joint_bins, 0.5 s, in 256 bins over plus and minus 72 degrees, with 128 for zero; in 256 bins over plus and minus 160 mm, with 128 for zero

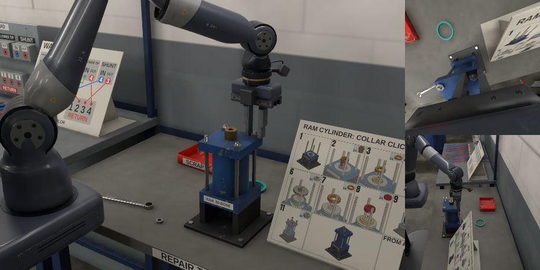R joints 40 39 73 0 68 143, 451 -324 243, 0 0 -100, -5 -100 0, 24. Torso joints 561. Base. Camera -528 -850 665, 77 53 -36, 57 -82 -2

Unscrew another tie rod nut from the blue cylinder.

128 128 128 128 128 128 20 128 128 128 128
